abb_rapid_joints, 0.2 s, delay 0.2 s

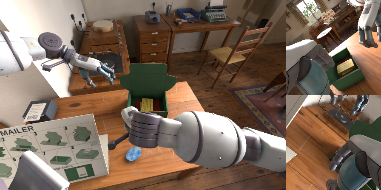R joints 85 16 -92 131 27 -84 64, 399 212 904, 4 2 -100, 66 75 4, 24, tips 21 35 152, 30 79 154, 6 81 154. L joints 114 100 -104 115 -47 48 110, 503 447 995, 12 -23 -97, -46 85 -26, 82, tips 22 -6 153, 30 -109 155, 6 -109 155. Torso joints 477. Base. Head 29 49. Camera 186 37 1437, 58 32 -75, 48 -88 0
T_ROB_R: MoveAbsJ [85.4,15.7,-92.4,131.2,27.1,-83.6,63.8], vmax, fine, tool0;
T_ROB_R: g_MoveTo 24.3;
T_ROB_R: Set_thumb [21.4,35.3,152.3];
T_ROB_R: Set_index [29.5,78.8,154.1];
T_ROB_R: Set_middle [6.0,81.4,153.9];
T_ROB_L: MoveAbsJ [114.1,99.5,-103.9,114.7,-46.6,48.5,110.3], vmax, fine, tool0;
T_ROB_L: g_MoveTo 81.9;
T_ROB_L: Set_thumb [21.9,-6.4,153.2];
T_ROB_L: Set_index [29.9,-108.7,154.6];
T_ROB_L: Set_middle [5.6,-108.6,154.6];
Set_torso [477.4];
Set_base [0.0,0.0,0.0];
Set_head [28.6,48.5];

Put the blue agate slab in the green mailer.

T_ROB_R: MoveAbsJ [85.0,18.1,-94.3,133.4,27.7,-79.6,59.8], vmax, fine, tool0;
T_ROB_R: g_MoveTo 66.2;
T_ROB_R: Set_thumb [21.3,11.4,153.7];
T_ROB_R: Set_index [29.5,103.9,155.5];
T_ROB_R: Set_middle [6.0,100.7,155.2];
T_ROB_L: MoveAbsJ [114.1,99.6,-103.9,114.8,-46.7,48.5,110.3], vmax, fine, tool0;
T_ROB_L: g_MoveTo 81.8;
T_ROB_L: Set_thumb [21.7,-6.7,153.2];
T_ROB_L: Set_index [29.8,-108.8,154.5];
T_ROB_L: Set_middle [5.7,-108.4,154.7];
Set_base [0.0,-0.1,0.0];
Set_head [28.4,48.4];
